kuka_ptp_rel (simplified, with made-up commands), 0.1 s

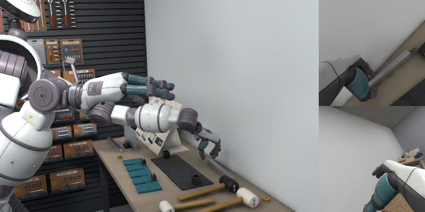R joints -2 29 71 138 46 -59 68, 397 -667 533, 94 9 -34, 21 -92 34, 119, tips 21 -14 152, 30 130 154, 6 130 155. L joints 71 1 -58 57 2 -73 43, 899 -61 79, 6 31 -95, -100 3 -6, 31, tips 21 -32 153, 30 -84 155, 6 -84 154. Torso joints 512. Base. Camera 114 -1455 693, 35 91 -22, 93 -37 -4

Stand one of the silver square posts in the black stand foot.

L: PTP_REL {A1 -0.05, A2 -0.59, A3 0.43, A4 -0.41, A5 -0.15, A6 2.20, A7 0.49}
L: GRIP(30.9)
